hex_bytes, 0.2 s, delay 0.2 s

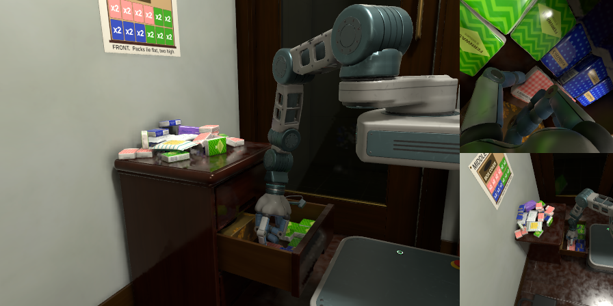R 102 503 892, -14 96 -24, -49 -28 -82, 62, tips 0 -41 157, -23 0 97, 0 40 157, 15 0 129. Base. Camera 793, -1 23 97, 100 4 0

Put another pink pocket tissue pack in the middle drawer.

82183C6BD8828048599C1800800800800800800800800800800800800800800800
